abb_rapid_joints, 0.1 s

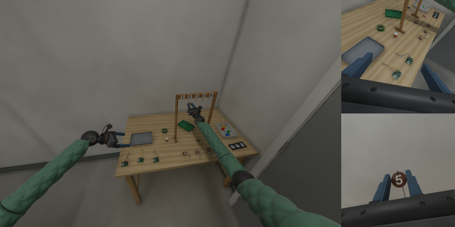R joints 36 18 -26 69 -134 -6 -16, 1094 -215 1070, 95 25 21, 26 -96 -4, 33. L joints 9 51 -16 115 81 -53 145, 705 296 1023, 45 -69 -57, -84 -54 -2, 110. Torso joints 849. Camera 152 0 1626, 82 -2 -57, -3 -100 0
T_ROB_R: MoveAbsJ [36.3,17.7,-25.7,69.4,-133.6,-5.6,-15.6], vmax, fine, tool0;
T_ROB_R: g_MoveTo 33.4;
T_ROB_L: MoveAbsJ [9.2,51.4,-16.0,115.4,80.6,-53.1,145.4], vmax, fine, tool0;
T_ROB_L: g_MoveTo 110.0;
Set_torso [849.3];

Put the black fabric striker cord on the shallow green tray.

T_ROB_R: MoveAbsJ [38.1,15.4,-24.0,64.4,-133.9,2.0,-17.5], vmax, fine, tool0;
T_ROB_R: g_MoveTo 23.7;
T_ROB_L: MoveAbsJ [9.3,51.3,-16.0,115.3,80.6,-53.1,145.4], vmax, fine, tool0;
